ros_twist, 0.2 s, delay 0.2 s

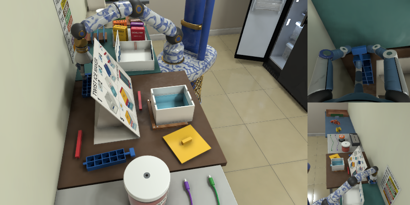R 636 -176 25, 7 -2 -100, -16 99 -3, 42, tips 0 -29 147, 26 15 146, -24 14 146. Base. Camera 1135 742 731, -55 -47 -69, -65 76 -1

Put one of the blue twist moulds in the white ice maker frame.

twist: {linear: {x: 0.000, y: 0.000, z: 0.000}, angular: {x: 0.00, y: 0.00, z: 0.00}}
gripper: {position: 0.023}
thumb: {thumb_x: 0.000, thumb_y: 0.000, thumb_z: 0.000}
index: {index_x: 0.000, index_y: 0.000, index_z: 0.000}
middle: {middle_x: -0.001, middle_y: 0.014, middle_z: 0.004}
cmd_vel: {linear: {x: 0.000, y: 0.000}, angular: {z: 0.00}}
